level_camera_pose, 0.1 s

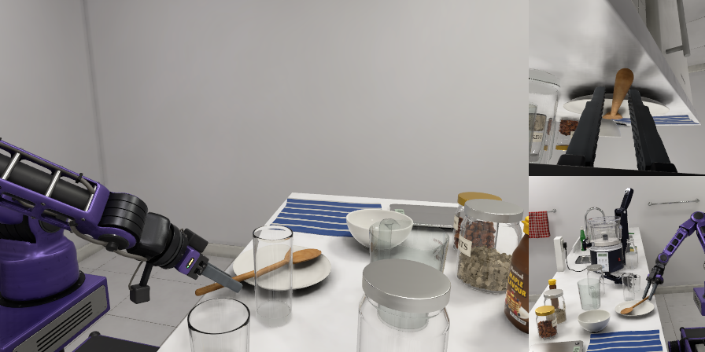R -70 350 643, 58 66 47, -61 -3 79, 27. Camera 378, 0 23 97, 100 2 0
R483587411558566547439497579027

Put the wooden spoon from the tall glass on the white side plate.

R483587411558567547439496580040
